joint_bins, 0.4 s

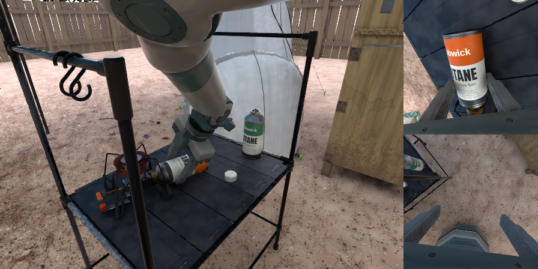R joints 107 3 -95 54 -74 97 -129, 718 14 447, 0 0 -100, 0 -100 0, 128. L joints 81 53 -121 73 56 -47 -12, 698 602 39, 34 38 -86, -77 -42 -49, 65. Torso joints 438. Camera 125 553 429, 90 -5 -44, -6 -100 -2

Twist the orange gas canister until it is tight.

128 128 128 127 128 128 128 255 126 114 139 82 210 110 42 109 128
